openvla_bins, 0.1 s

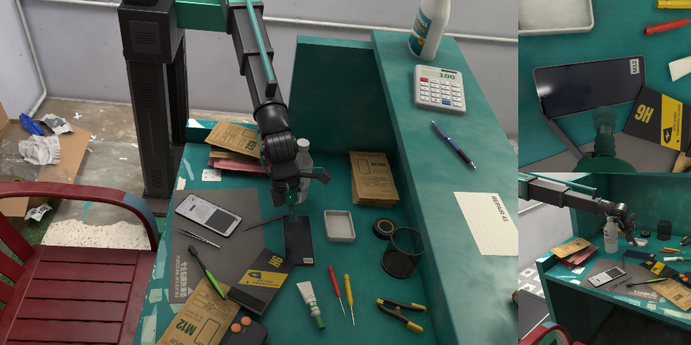R 84 115 1106, 19 88 44, 15 42 -90, 40. Camera 909, 7 -72 -69

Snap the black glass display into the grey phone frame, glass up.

131 134 130 138 122 135 255
